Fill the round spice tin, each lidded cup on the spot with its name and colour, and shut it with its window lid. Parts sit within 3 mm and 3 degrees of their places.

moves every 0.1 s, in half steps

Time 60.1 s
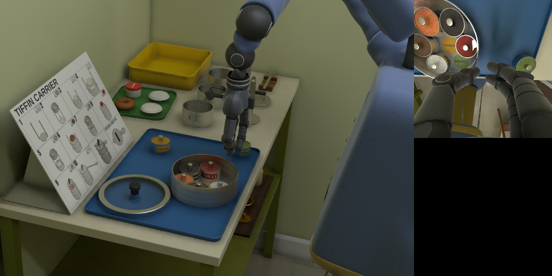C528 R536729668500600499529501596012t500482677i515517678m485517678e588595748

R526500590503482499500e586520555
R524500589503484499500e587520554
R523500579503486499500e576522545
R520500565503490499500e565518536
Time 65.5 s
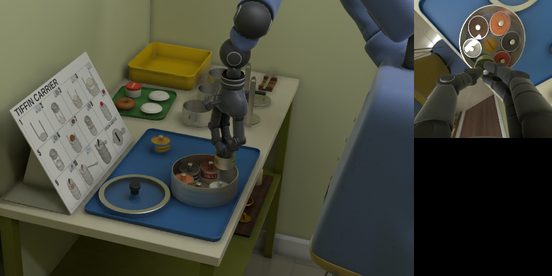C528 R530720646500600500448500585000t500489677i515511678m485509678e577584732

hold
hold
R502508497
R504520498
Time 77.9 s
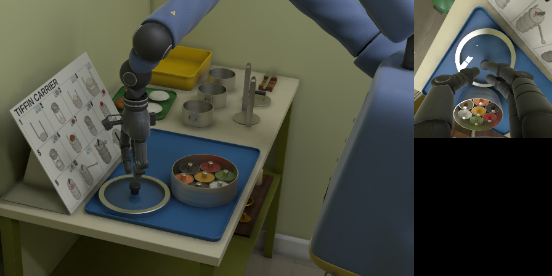C528 R472729628501600500464500593013t500482677i515517678m485517678e540598702

R499498497
hold
hold
R501504498t500492500i500508500m500508500
R501512498t500487500i500513500m500513500
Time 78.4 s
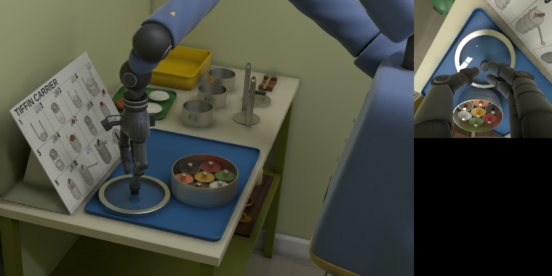C528 R471730628500600500464500593019t500478677i515520678m485520678e540598702

R501522498
R501534498
R500544500
R500544500
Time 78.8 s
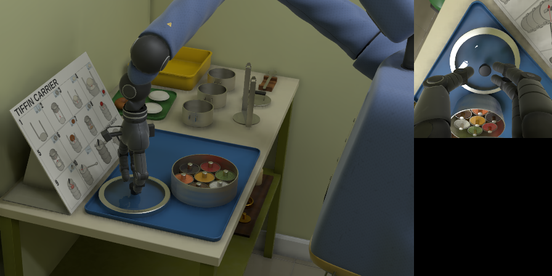C528 R471739629500600500464500593038t500469677i515529678m485529678e537603702

R501534498
R501520498
R501508498
hold
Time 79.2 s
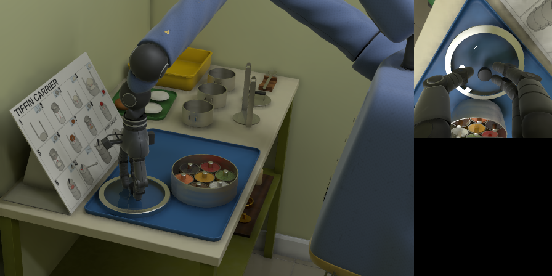C528 R471743629500600500464500593038t500469677i515530678m485530678e535607703

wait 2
Rt500505500i500495500m500494500
hold
Rt500505500i500495500
Rt500505500i500495500m500494500
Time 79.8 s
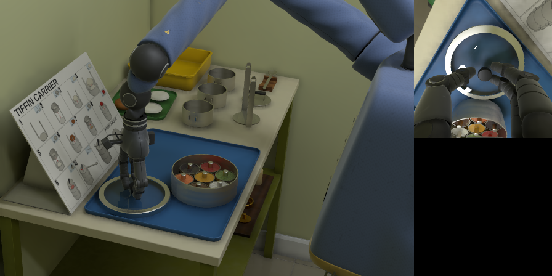C528 R471743629500600500464500593029t500473677i515525678m485525678e535607703

Rt500505500i500495500m500494500
Rt500505500i500495500m500499500
Rt500502500i500495500
Rt500499500i500495500
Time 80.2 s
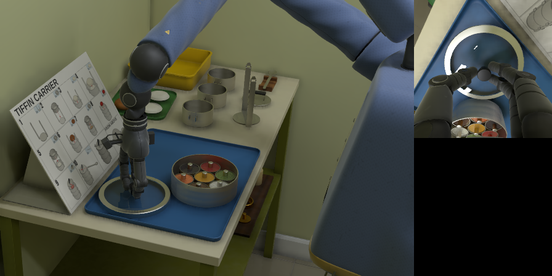C528 R471743629500600500464500593022t500477677i515520678m485523679e535607703

Rt500501500i500499500m500498499
Rt500508497i500495498m500492498
Rt500516494i500491496m500487496
Rt500518493i500488495m500486495
R501490498
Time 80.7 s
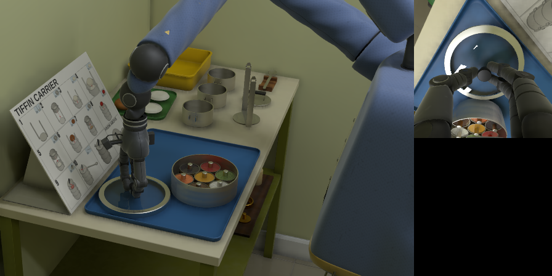C528 R471743629500600500464500593017t500480676i515518677m485521678e535607703

R501480498
R499464497
R500442496
R502430497t500518493i500488496m500485495
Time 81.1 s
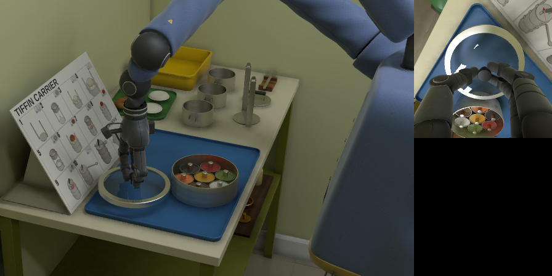C528 R471733629500600500464500593017t500480676i515517677m485521678e538602703

R507430500i500487495
R522446506m500484494e527466509
R544468512i500488495e531474523
R566484518
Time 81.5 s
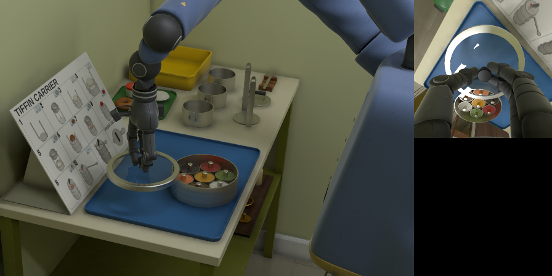C528 R478724631500600500464500593017t500480676i515517677m485521678e545594706

R584492524
R592496524
R594498525
R592498524
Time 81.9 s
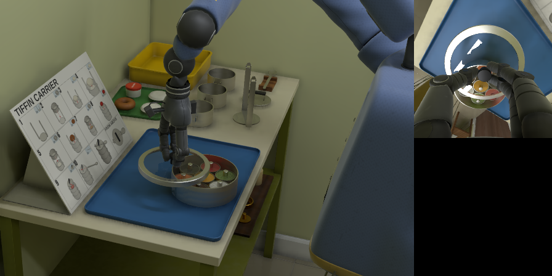C528 R499724638499600500464500593017t500480676i515517677m485521678e555592718

R586500523e544494544
R577502520e539494537
R563502516e530500532
R545504510e521504524
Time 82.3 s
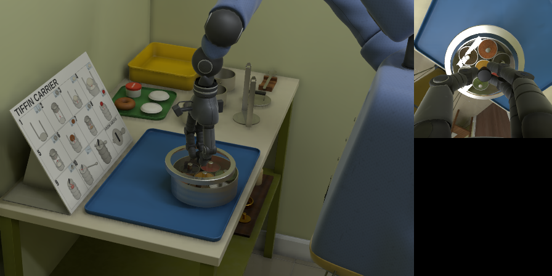C528 R514724642499600500464500593017t500480676i515517677m485521678e564590726

R526502506
R513500501
R505498499
hold
hold
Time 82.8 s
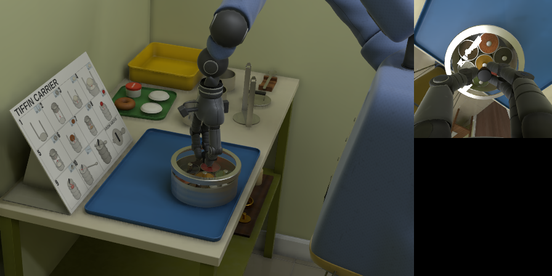C528 R517725643500600500464500593017t500480676i515517677m485521678e566591728

R499504497501500498500
R499512497502500497500
R499518497
R499520497501500498500
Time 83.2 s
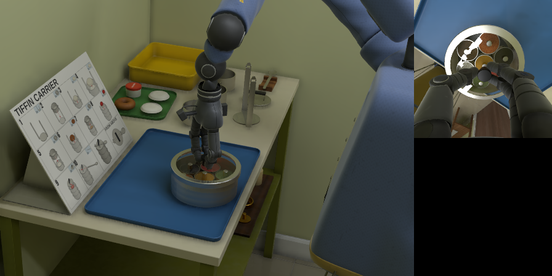C528 R517728643501600501464500593017t500480676i515517677m485521678e563592727

R499522497
R501520498
R502518497
R501514498
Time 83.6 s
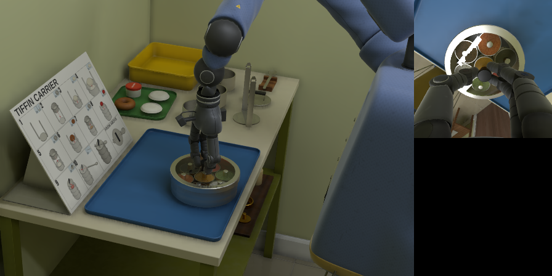C528 R517731643502600500464500593017t500480676i515517677m485521678e561595728

R501510498
R501504498
hold
hold
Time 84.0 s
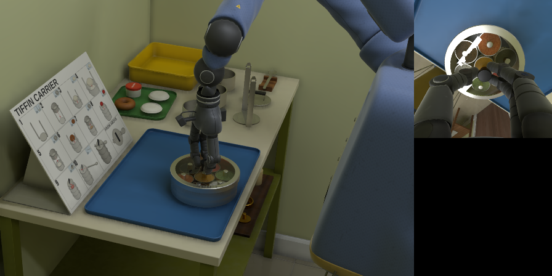C528 R517731643502600500464500593017t500480676i515517677m485521678e561595728

Rt500513495i500490497m500488497
R501502498t500505498i500497499m500496499
R501500498t500499500i500501500m500501500
R502498497t500498500i500502500m500502500
R502488497t500497500i500504500m500503500e505490496
R501476498t500496500i500504500m500504500e513482498
R502454497t500487500i500515500m500513500e525474501
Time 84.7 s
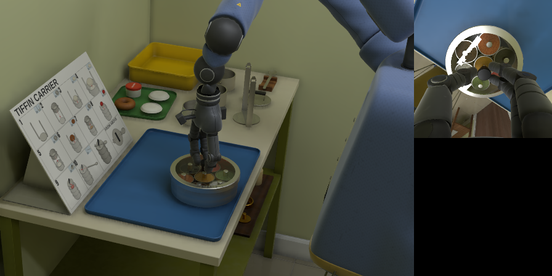C528 R517729643502600501464500593024t500476676i515521677m485525678e562593727

R500438496500500504500t500479500i500522500m500520500e535468504
R495436497501500514500t500474501i500527501m500525500e545466510
R492442498501500526500t500477501i500524501m500522500e553468517
R492450498501500531500t500485500i500516500m500514500
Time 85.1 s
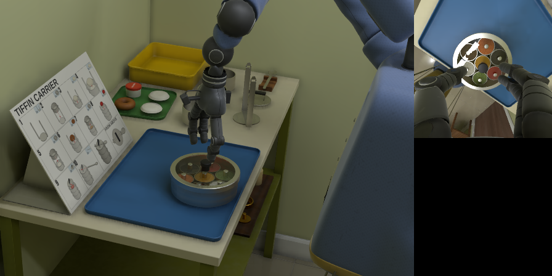C528 R515716643491600501464496593075t500451677i515547678m485549678e572585728

R489454498500500532500
R485460498500500532500
R483462497500500532500
R483464497501500533500
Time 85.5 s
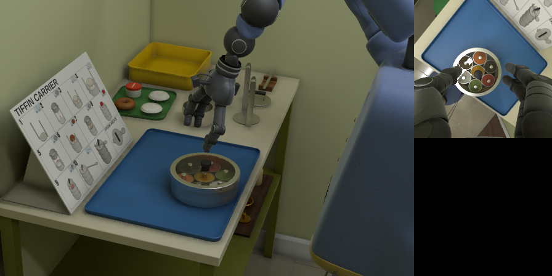C528 R512707643467594500466488593090t500443676i515555678m485555678e581581732

R483462497501500533500e531488511
R483462497499500530500e529490510
R483464497500500523500
R488474497500500516500
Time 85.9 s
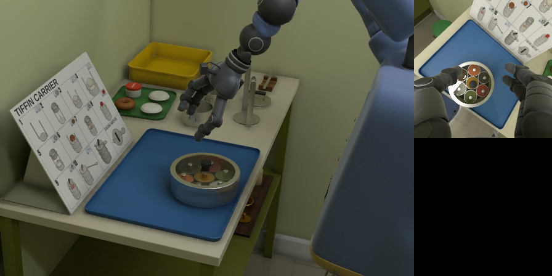C528 R507699643447585500470481593090t500443676i515555678m485555678e587577732

R492484498499500509500
R497492498
hold
hold
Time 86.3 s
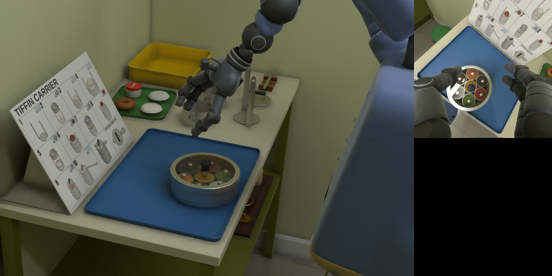C528 R506697643444583500471480593090t500443676i515555678m485555678e588577733

hold
hold
hold
hold
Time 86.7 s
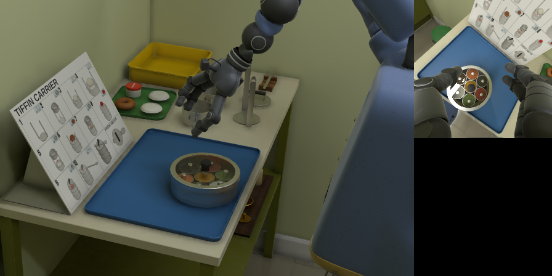C528 R506697643444583500471480593090t500443676i515555678m485555678e588577733

hold
hold
hold
hold
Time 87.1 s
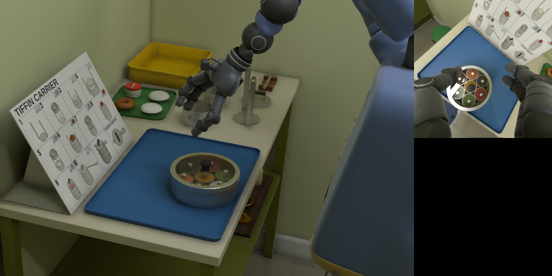C528 R506697643444583500471480593090t500443676i515555678m485555678e588577733

done
